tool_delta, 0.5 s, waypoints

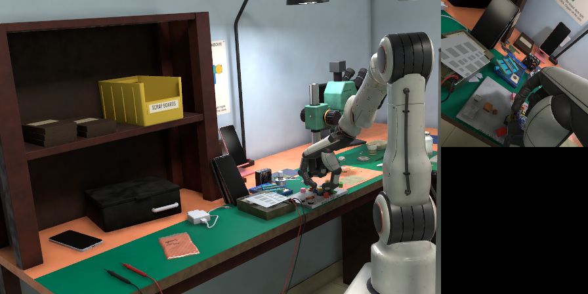R 274 528 1611, -1 100 3, -67 -3 74, 7, tips 22 47 155, 29 85 158, 9 64 99, -14 59 88, -30 58 80. Camera 560, -2 22 97, 100 8 0

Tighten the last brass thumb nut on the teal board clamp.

R500500500500500500493t493512499i507489499m500500500r500500500l500500500
